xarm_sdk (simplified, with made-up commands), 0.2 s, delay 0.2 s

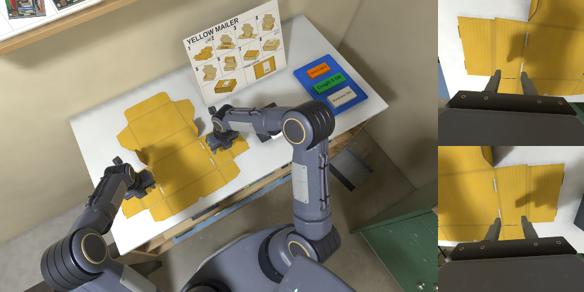R 502 -167 73, 3 10 -99, 0 -99 -10, 44. L 502 148 75, 3 -10 -99, 0 -99 10, 44. Base. Camera 119 29 1078, 36 -18 -92, -52 -86 -3
right.set_servo_cartesian([501.7, -166.7, 72.8, -174.1, -1.7, 0.0])
right.set_gripper_position(342)
left.set_servo_cartesian([501.6, 147.7, 74.7, 174.2, -1.8, 0.3])
left.set_gripper_position(338)
base.move(0.0, 0.0, 0.0)

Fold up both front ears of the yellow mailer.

right.set_servo_cartesian([436.5, -185.7, 48.4, -174.8, -0.2, 0.0])
left.set_servo_cartesian([436.7, 167.0, 50.7, 174.9, -0.3, -0.1])
